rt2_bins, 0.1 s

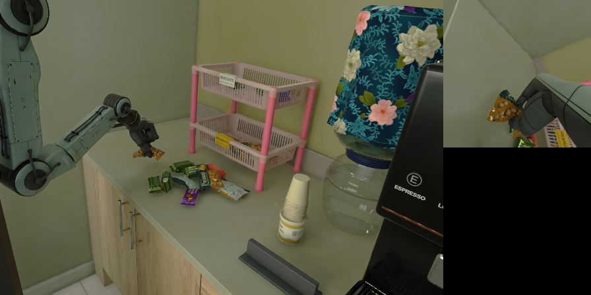R 506 19 94, 24 -35 -91, 83 56 0, 5, tips 19 35 148, 22 65 150, 8 54 78, -14 51 69. Base. Camera -292 -818 632, 77 49 -40, 56 -82 8

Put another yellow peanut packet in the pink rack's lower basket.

0 132 124 133 122 124 130 255 128 128 128 128 128 128 128 128 130 128 128 129 128 128 128
